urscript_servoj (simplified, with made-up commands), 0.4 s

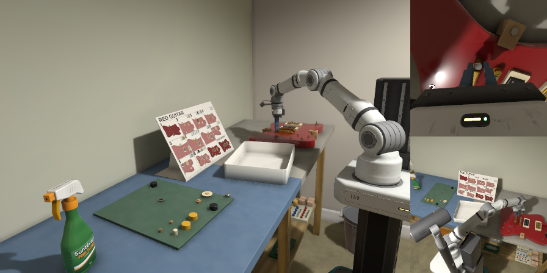R joints 122 56 52 0 71 114, -315 -610 78, 0 0 -100, -83 -56 0, 21. Torso joints 513. Base. Camera 1204 181 501, -71 -65 -26, -66 75 -5
servoj([2.1223, 0.9846, 0.9134, -0.0004, 1.2460, 1.9971])
rq_move(207)
set_torso([0.513])
set_base([0.000, 0.000, 0.0000])

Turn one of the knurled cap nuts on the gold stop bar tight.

servoj([2.1221, 0.9841, 0.9127, -0.0023, 1.2459, 1.0607])
set_base([0.000, 0.000, 0.0001])
